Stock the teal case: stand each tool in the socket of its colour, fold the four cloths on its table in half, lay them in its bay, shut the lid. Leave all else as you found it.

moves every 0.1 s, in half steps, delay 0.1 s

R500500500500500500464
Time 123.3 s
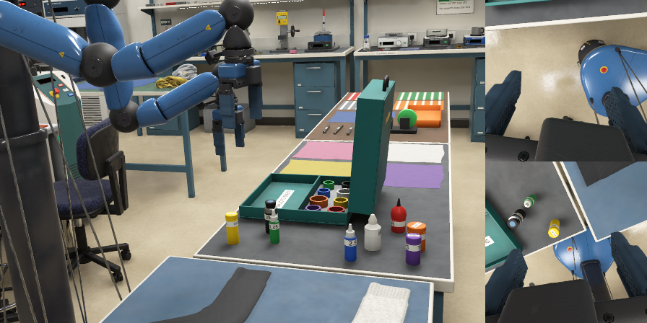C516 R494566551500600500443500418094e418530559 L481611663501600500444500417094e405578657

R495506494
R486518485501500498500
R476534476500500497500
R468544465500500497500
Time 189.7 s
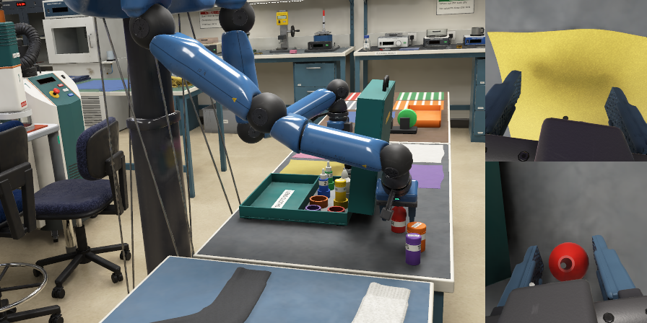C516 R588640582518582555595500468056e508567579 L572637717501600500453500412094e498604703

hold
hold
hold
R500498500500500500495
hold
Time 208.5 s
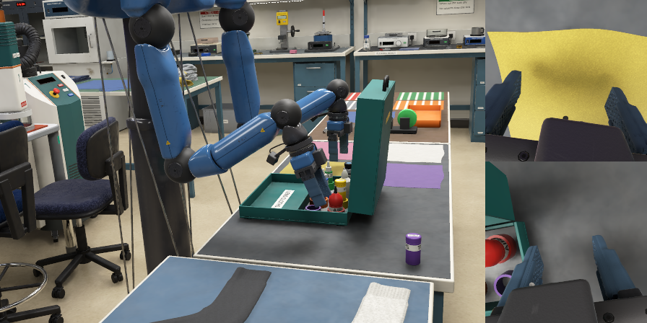C516 R544624570535593488466501406056e456602601 L572637717501600500453500412094e498604703

R573504431500504500500
R576504434498504499500
R576504434498504499500
R575504435498504499500
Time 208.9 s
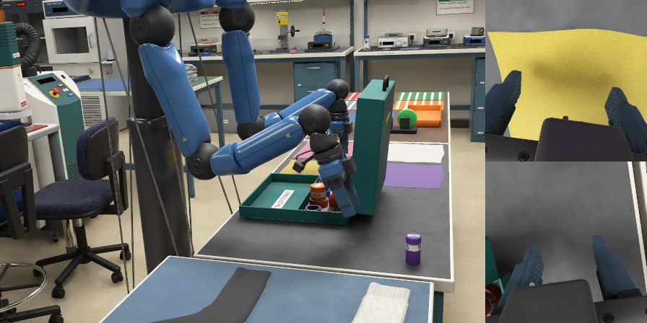C516 R559625555535593487464501407056e472597592 L572637717501600500453500412094e498604703

R575506435500504500500
R575510438500504500500
R573516441498504499500
R561530455
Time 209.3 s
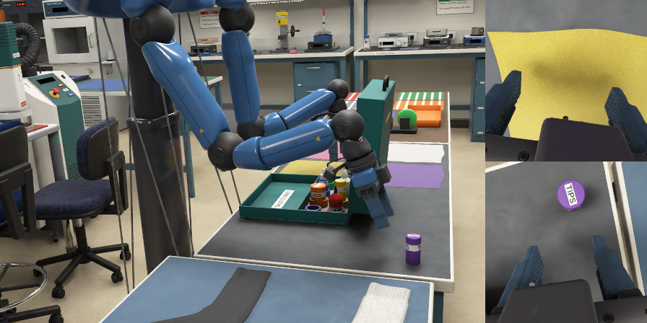C516 R575627540534593486461501408056e487587583 L572637717501600500453500412094e498604703

R548544470
R536548484
R525542493
R518530498
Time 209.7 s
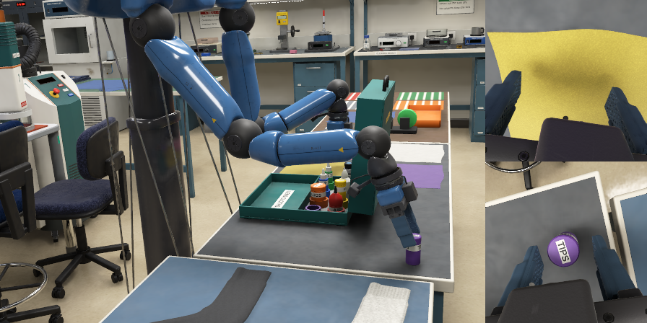C516 R585637533534593485460500408056e494580579 L572637717501600500453500412094e498604703

R512520501
R504508501
R502502501500502500500
R500500500
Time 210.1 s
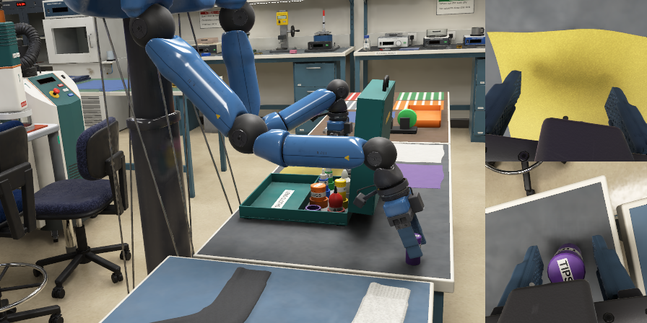C516 R587640533534593485460500408056e496579578 L572637717501600500453500412094e498604703

hold
R500500500500500500494
hold
hold
hold
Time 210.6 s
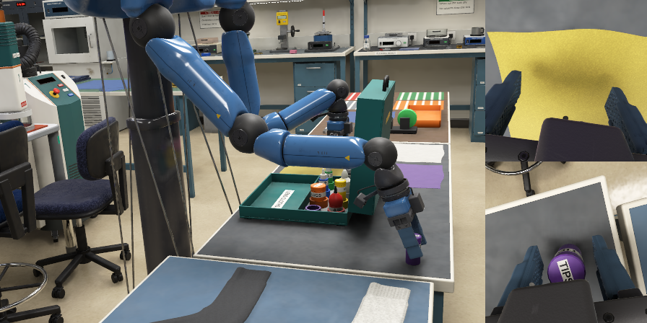C516 R587641533534593485459500409053e496578578 L572637717501600500453500412094e498604703

R499498502500500500494
R499498502500500500494
R500500500500500500494
R500500500500500500494
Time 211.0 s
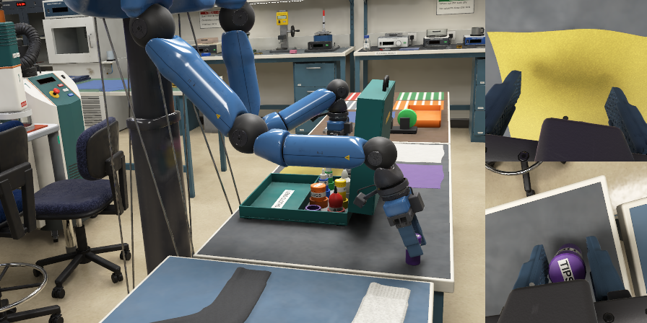C516 R587640533534593485459500409041e496579579 L572637717501600500453500412094e498604703

R500500500500500500494
R500500500500500500494
R500500500500500500494
hold
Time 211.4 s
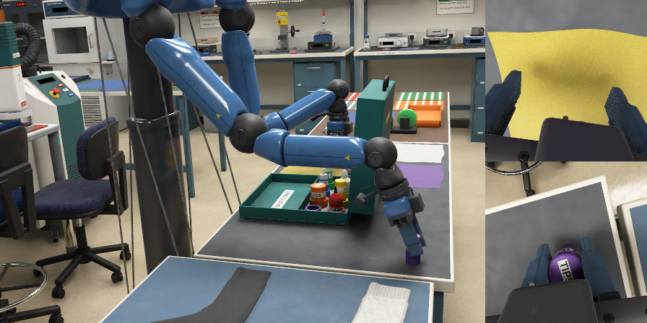C516 R587641533534593485459500409033e496578578 L572637717501600500453500412094e498604703

hold
R500498500500500500494
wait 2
R496488502
R491474506
R483460510500498500500
R474452516
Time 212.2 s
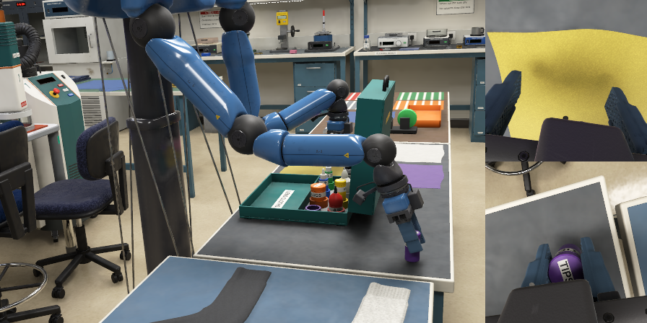C516 R586637534534593485460500409033e494581580 L572637717501600500453500412094e498604703

R457460531
R439472545500498500500
R427484556500496500500
R419490560500496500500
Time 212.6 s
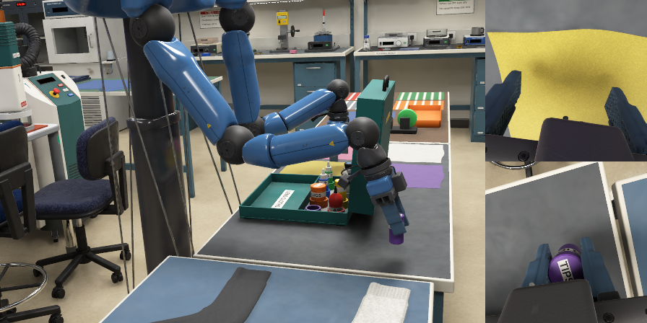C516 R575629542535593485461500408033e482591587 L572637717501600500453500412094e498604703

R416492561500496500500
R418492562502496501500
R416492563502496501500
R418492562500496500500
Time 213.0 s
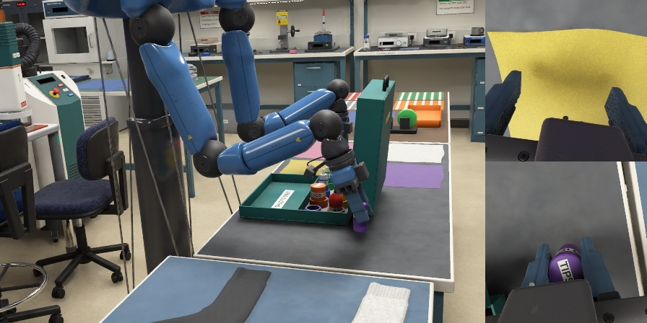C516 R557627556535593487464500407033e465600596 L572637717501600500453500412094e498604703

R418492562500496500500
R420492566502496501500
R432494577502496501500
R449498586499494502500
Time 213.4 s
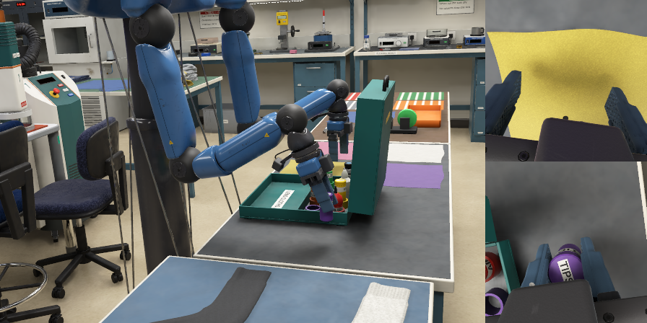C516 R539625570536592488467501406033e449604604 L572637717501600500453500412094e498604703

R473500594
R496504600502496501500
R511506596503496500500
R516508585501496498500
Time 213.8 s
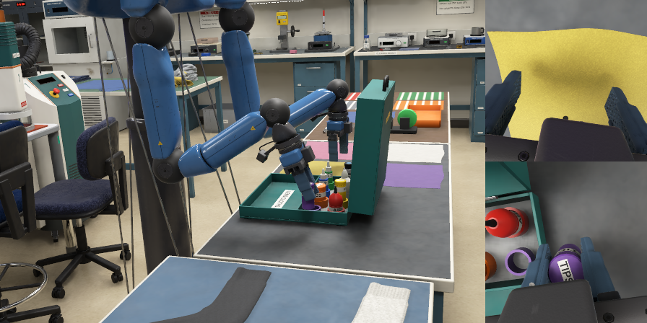C516 R535625591536593488470500405033e442604607 L572637717501600500453500412094e498604703

R514516566
R513522548502498501500
R511522530
R507518517
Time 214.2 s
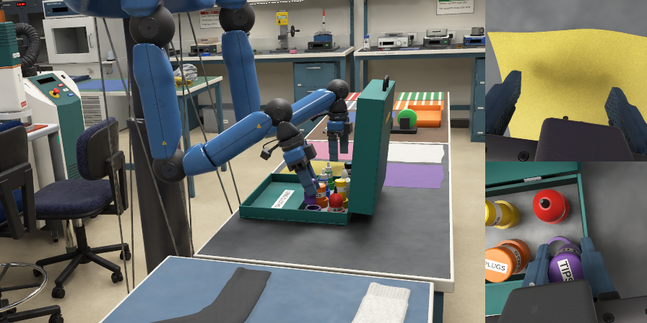C516 R538628604536593489471500404033e443604608 L572637717501600500453500412094e498604703

R504510508
hold
hold
hold
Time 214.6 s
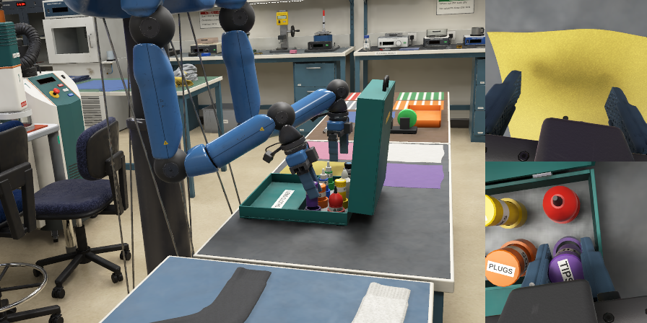C516 R539630606536593490472500404033e443604608 L572637717501600500453500412094e498604703

R502500501
R502502501
R502504501
R500506500
R500508500
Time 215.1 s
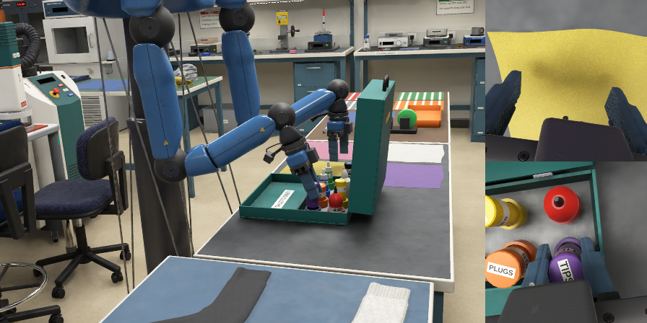C516 R540631606536593490472500404033e443604608 L572637717501600500453500412094e498604703

R500510500
R500512500
R500512500
R500512500
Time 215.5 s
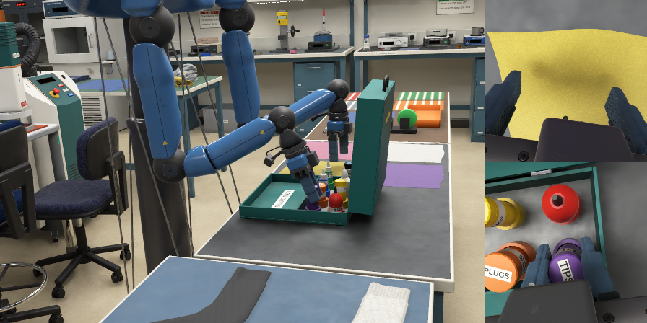C516 R540634606536593490471500404033e443604608 L572637717501600500453500412094e498604703

R500512500
R500512500
R500512500
hold
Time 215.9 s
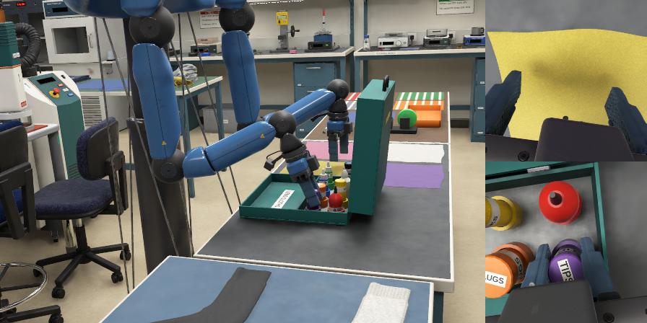C516 R540637606536593490471500404033e442604608 L572637717501600500453500412094e498604703

hold
hold
R499500502500500500514
hold
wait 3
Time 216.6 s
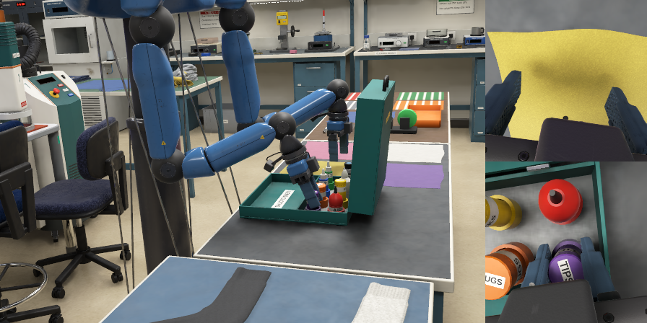C516 R540637606536593490471500404040e442604608 L572637717501600500453500412094e498604703

hold
hold
hold
R498490499
R496482499
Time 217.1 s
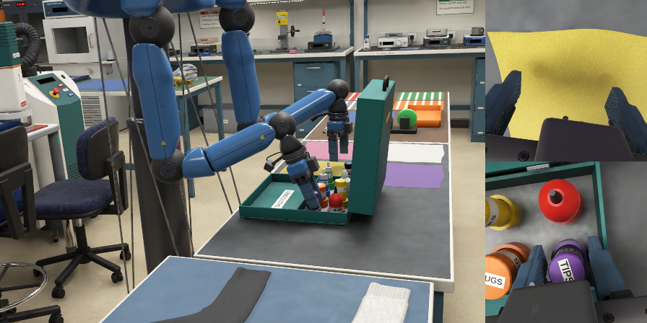C516 R539636606536593490471500404047e442604608 L572637717501600500453500412094e498604703

R494472501
R490466503
R490462503
R490464503
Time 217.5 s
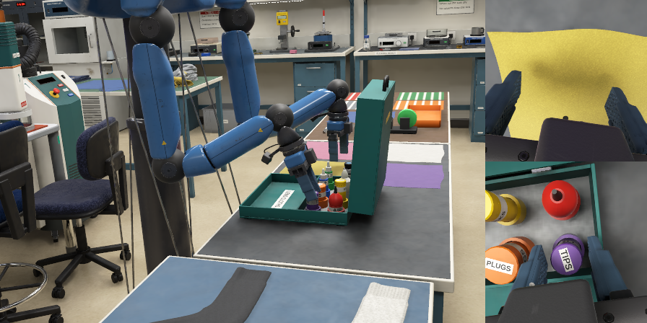C516 R538629606536593490472500404047e442604608 L572637717501600500453500412094e498604703

R490472503
R493480503
R497488500
hold
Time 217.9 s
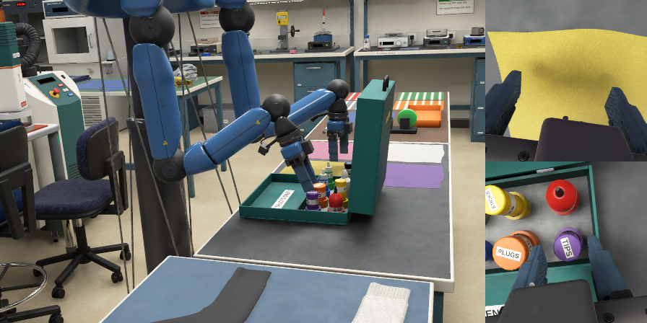C516 R536625607536593490472500404047e443604608 L572637717501600500453500412094e498604703

hold
hold
R500496500 L500494500
R500482500e500482500 L500482500e500482500
R500466500e497464500 L500466500e500464500
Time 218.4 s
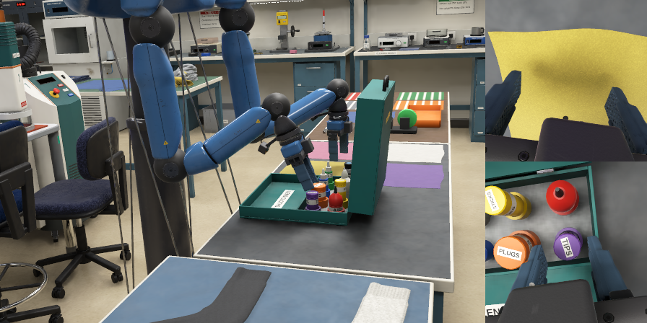C516 R536623607536593490472500404047e443603608 L572635717501600500453500412094e498603703

R500458500e497456500 L500460500e498456499
R497464500e497462500 L498464499e498462499
R500474500e497472500 L498474499e500472500
R500490500 L500488500
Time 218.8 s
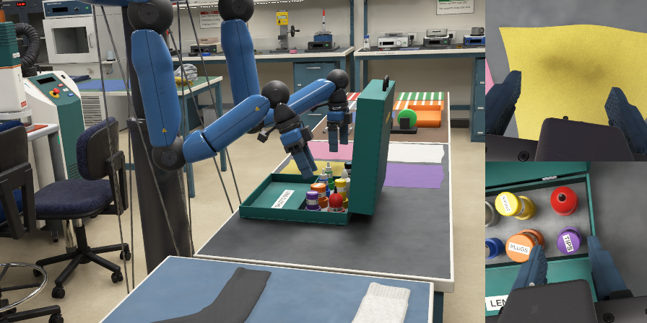C516 R536615607536593490472500404047e443595608 L572628717501600500453500412094e498594703

hold
hold
hold
R500498500
B498501501
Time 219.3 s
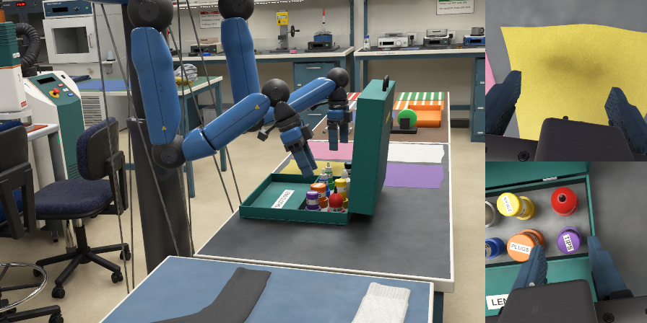C516 R536615607536593490472500404047e443594608 L572627717501600500453500412094e498594703

B494504504
B486509508
B478515513
B470520518
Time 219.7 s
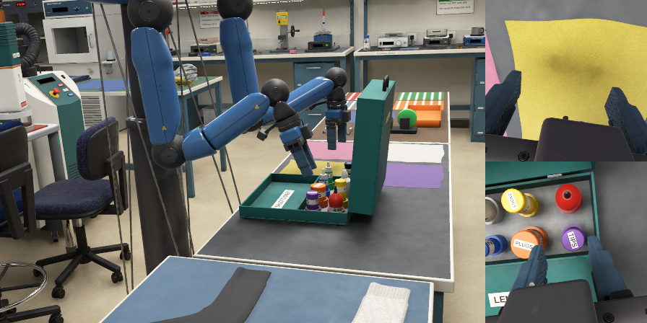C516 R536615611536593491473501404047e441594613 L569627723500600500454500411094e494594710

B465523522
B461525524
B460526525
B460525525
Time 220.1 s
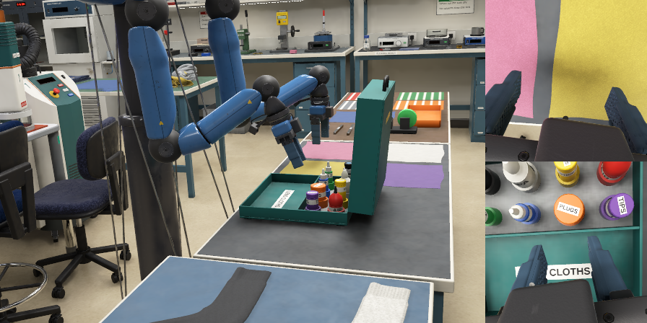C516 R529615636537593493480500402047e435594631 L556627749501600500460500408094e481594731

B463523523
B468521520
B474517517
B481512513
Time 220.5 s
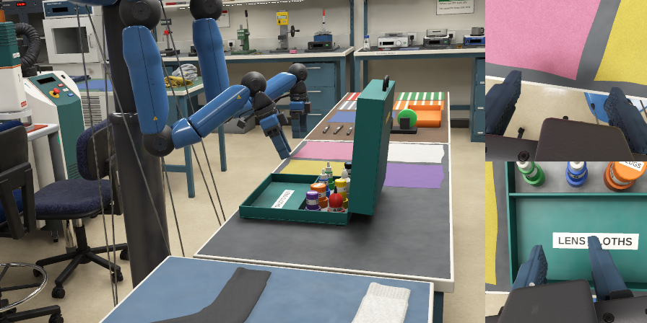C516 R521615658537593495486500401047e429594645 L540627772501600500467500406094e468594748

B489507507
hold
hold
hold
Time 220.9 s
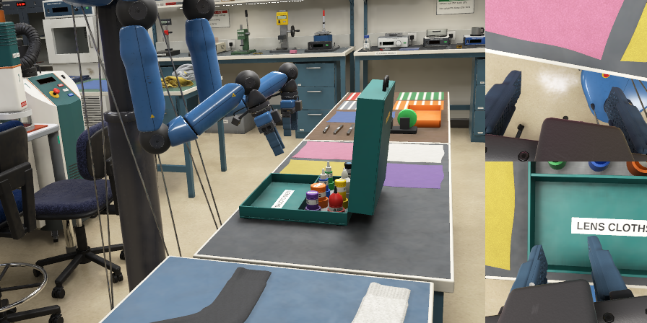C516 R519615663537593496488500401047e428594648 L536627778501600500468500405094e465594751

hold
L498500503
hold
hold
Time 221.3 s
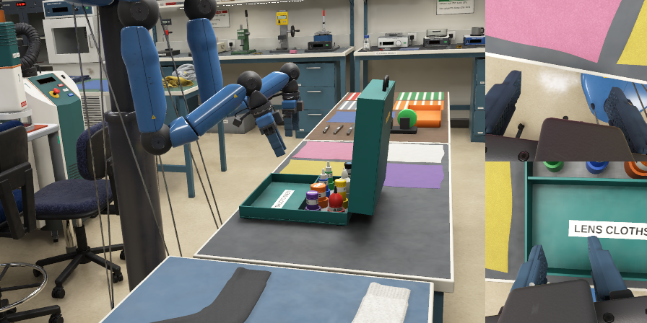C516 R520615662537593496488500401047e428594648 L536627777501600500468500405094e465594751

hold
hold
hold
R502502504502504501509 L502500497500504500462
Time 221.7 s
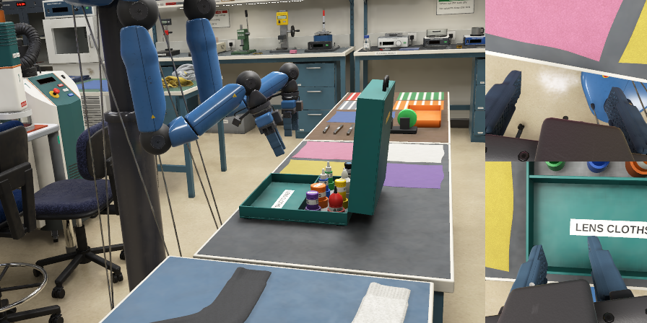C516 R520615662537593496488500401047e428594648 L536627778501600500468500405094e465594751

R503502507502510501500 L505502493500510500500
R506504509502514501500 L507502490500514500500
R509506509503518502500 L509504487500516500500
R512508511505522503500 L510504482500518500500
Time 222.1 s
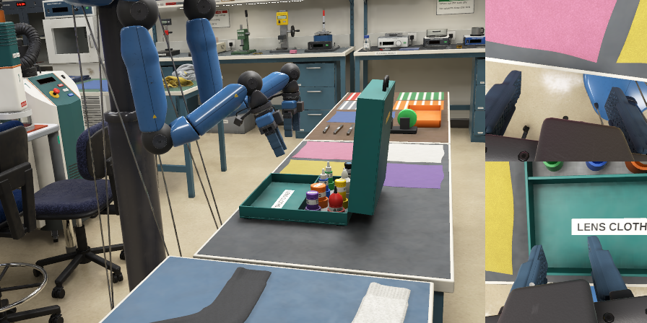C516 R521616664536593494480502402051e430594648 L537628776501600500461500408089e466594751

R512510514507526505500 L511504481500522500500
R511512515507530505500 L514506480500524500500
R512512518508532503500 L515506479500526500500
R513512519508532503500 L514506476500530500500
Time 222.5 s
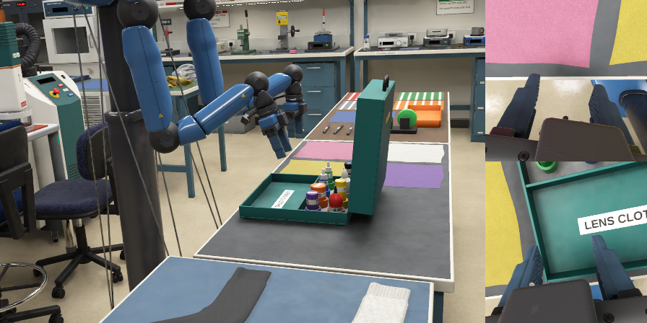C516 R523618667531595491460505409056e435594650 L540629772500600500446500416056e467594751

R515512518507534505500 L514506476500530500500
R515512518507534505500 L517506475500530500500
R515512520507534505500 L517506475500532500500
R515512520507534505500 L516506474500532500500
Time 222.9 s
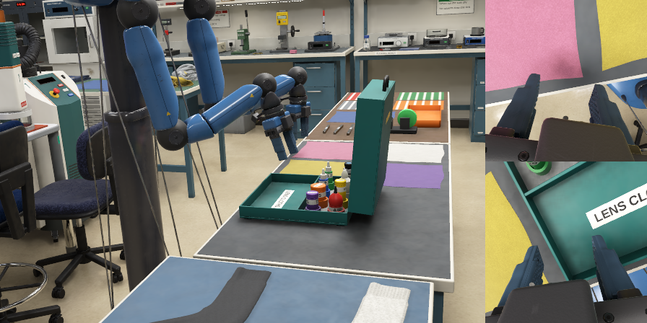C516 R527621671526596489437508422056e442593653 L544631766500600500427500431056e469594751

R513512519507532505500 L514506476498530499500
R513512519508532503500 L516506474498530499500
R513512519508534503500 L517506475500530500500
R513512519508534506500 L517506475500530500500
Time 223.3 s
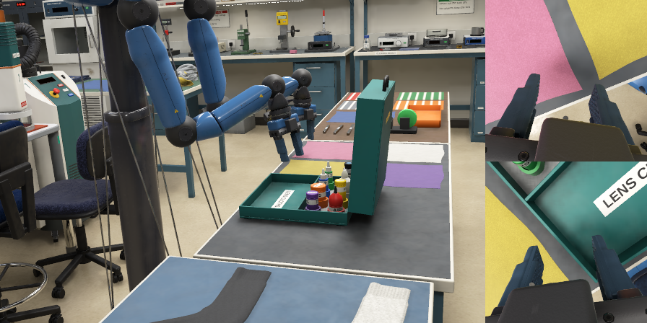C516 R530624675520597488419509442056e448591656 L547632760500600500413500450056e471594750

R515512520508532506500 L516506474500530500500
R516512519508532503500 L516508474500532500500
R513512519508534503500 L516506474500532500500
R513512519507534505500 L516506474500530500500
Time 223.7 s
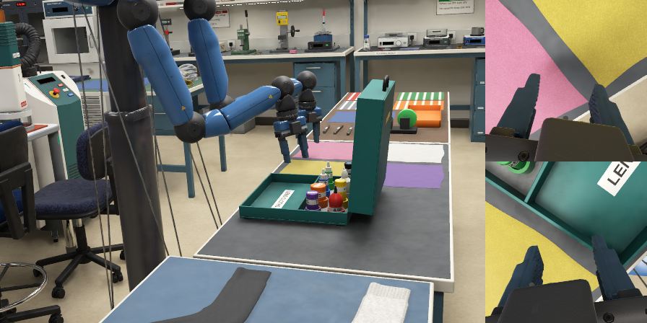C516 R534627680514599490407509465056e454589658 L551634755500600500404500473056e473593750

R513512519507534505500 L517506475500530500500
R515512520508534503500 L516508477500530500500
R514512522508532503500 L516506474500530500500
R515512520507532505500 L516506474500530500500
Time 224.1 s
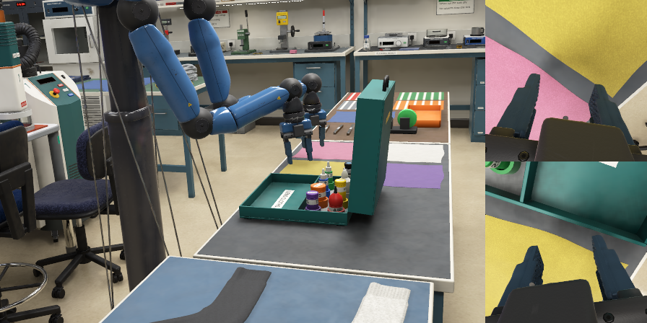C516 R537630684508599492401507491056e459586661 L554636749500600500400500496056e477593749

R515512520507534505500 L517506475500530500500
R515510520508534503500 L516506477500530500500
R515512520508532503500 L514506476498530499500
R513516519507530505500 L512508479500526500500
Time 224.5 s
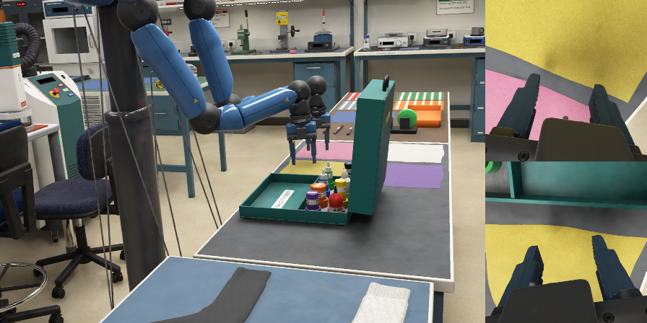C516 R540633689503600496401504517056e465583663 L558637744500600500402500519056e480592748

R513522519507528505500 L511510481500522500500
R510538514506520502500 L509524484500516500500
R509550509503510500500 L508538489500510500500
R505550506 L505538493
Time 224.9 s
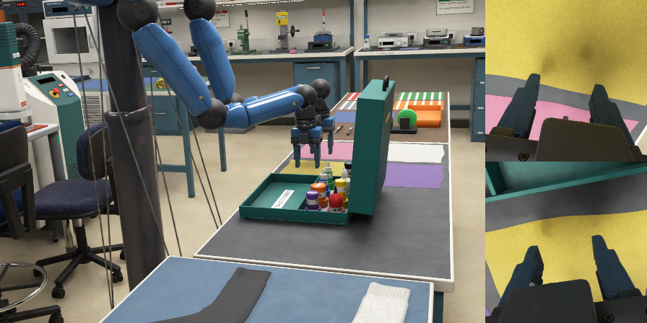C516 R543640692500600500406500534056e468581664 L560641740500600501406500533056e482592747

R504540505 L502532497498502499500
R500528503 L500524497
R502516501 L500514497500500500500
R500508500 L501506498
